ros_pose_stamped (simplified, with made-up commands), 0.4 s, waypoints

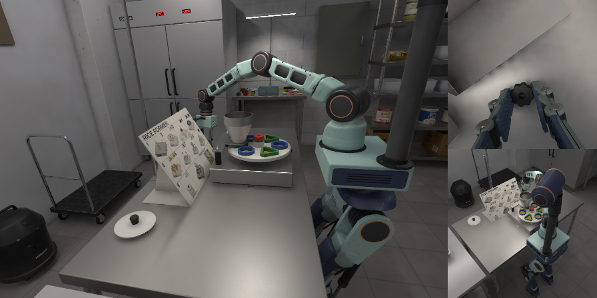R 622 -276 27, 5 13 -99, 94 -35 0, 29. Base. Camera 257 839 502, 22 -90 -38, -98 -21 -6
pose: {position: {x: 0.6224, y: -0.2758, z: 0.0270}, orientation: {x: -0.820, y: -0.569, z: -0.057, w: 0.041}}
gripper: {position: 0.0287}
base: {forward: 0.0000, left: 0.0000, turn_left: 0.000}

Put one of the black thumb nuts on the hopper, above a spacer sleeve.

pose: {position: {x: 0.6224, y: -0.2758, z: 0.0498}, orientation: {x: -0.820, y: -0.569, z: -0.057, w: 0.040}}
gripper: {position: 0.0000}
base: {forward: -0.0001, left: -0.0002, turn_left: 0.000}
